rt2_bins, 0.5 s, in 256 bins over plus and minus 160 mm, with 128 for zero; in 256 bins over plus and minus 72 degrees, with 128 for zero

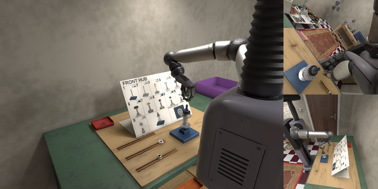R 394 -351 219, 0 1 -100, -100 4 1, 10, tips 13 26 104, 20 51 106, 5 48 105, -8 36 48. Base. Camera -14 341 549, 67 -65 -37, -70 -72 -1

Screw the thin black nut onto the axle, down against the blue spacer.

0 128 128 128 128 128 129 255 128 128 128 128 128 128 128 128 128 128 128 128 128 128 128
